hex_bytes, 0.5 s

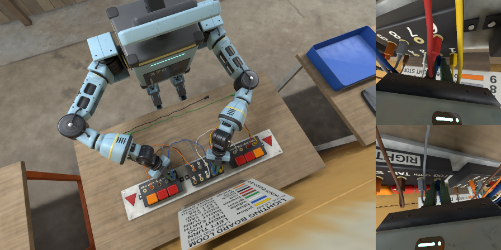R -84 950 43, 52 74 -41, 61 2 79, 11. L 138 951 70, -8 74 -67, 99 -1 -12, 11. Base. Camera 1885, 0 95 32, 100 0 0

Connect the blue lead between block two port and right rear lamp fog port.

8087FF809800800800FFF80280480A800800800FFF800800800
